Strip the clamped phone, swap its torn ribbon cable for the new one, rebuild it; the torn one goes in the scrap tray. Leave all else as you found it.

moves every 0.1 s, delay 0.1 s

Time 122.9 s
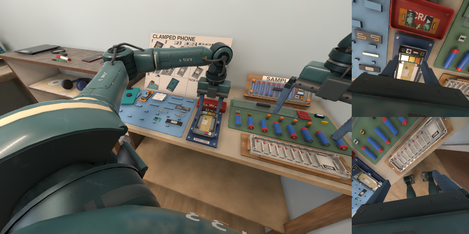C540 R577558315500600500566500425110e595514242 L535586366501600500593499464058e461536357 E548540

L501505500500499500500
L501509500500498500500e501499500
L500510500
L500508500500499500500
hold
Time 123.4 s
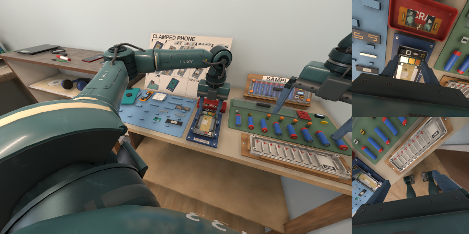C540 R577558315500600500566500425110e595514242 L535589366500600500594499466058e461536357 E548540

L500502500
hold
hold
L500501500500500500497
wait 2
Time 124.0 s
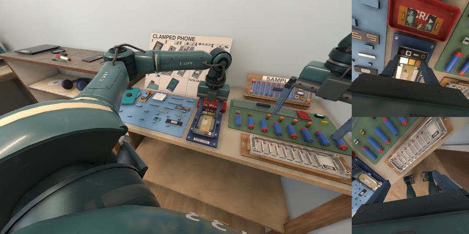C540 R577558315500600500566500425110e595514242 L535590366500600500594500467058e461536357 E548540

L500501500500500500497
hold
L500501500500500500497
hold
hold
